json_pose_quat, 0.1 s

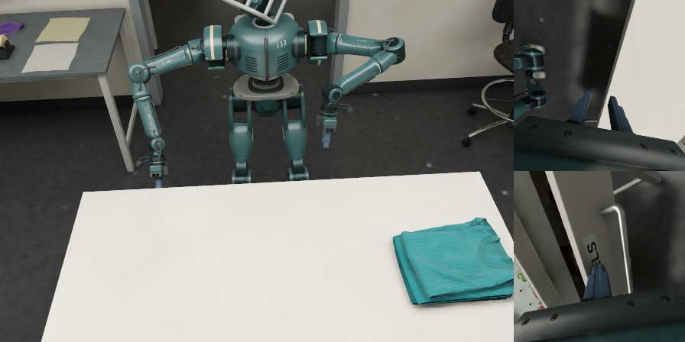R 452 -477 718, 70 0 -72, -72 -1 -70, 0. L 417 215 932, 25 -9 -96, 97 -2 26, 33. Base. Camera 1889 -54 2281, -70 0 -71, 3 100 -4
{"right": {"position": [0.452, -0.477, 0.718], "rotation": [0.266, -0.657, 0.653, -0.267], "gripper": 0.000}, "left": {"position": [0.417, 0.215, 0.932], "rotation": [0.121, 0.711, 0.690, 0.062], "gripper": 0.033}, "base": [0.000, 0.000, 0.000]}

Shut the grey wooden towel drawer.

{"right": {"position": [0.459, -0.480, 0.716], "rotation": [0.264, -0.656, 0.654, -0.269]}, "left": {"position": [0.417, 0.214, 0.931], "rotation": [0.120, 0.711, 0.690, 0.062]}, "base": [0.000, 0.000, -0.001]}
